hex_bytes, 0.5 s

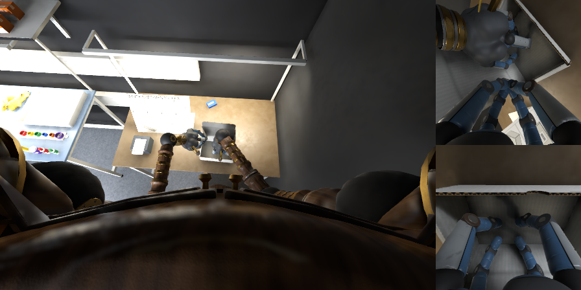R 28 1088 398, 1 99 10, -63 -7 77, 48, tips 0 -33 178, 34 -1 178, 0 34 179, -34 0 178. L -95 965 418, 56 75 35, 3 41 -91, 0, tips 0 9 179, 9 -2 179, -2 -11 180, -11 0 180. Base. Head 2 69. Camera 1111, 0 93 36, 100 0 0

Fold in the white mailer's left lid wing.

800800800800800800A478007FC80C8108127FF8008008008008008008DA6C292CA427068FFFFF80087A8428AC7F38677F37538697557FF869800800800800800
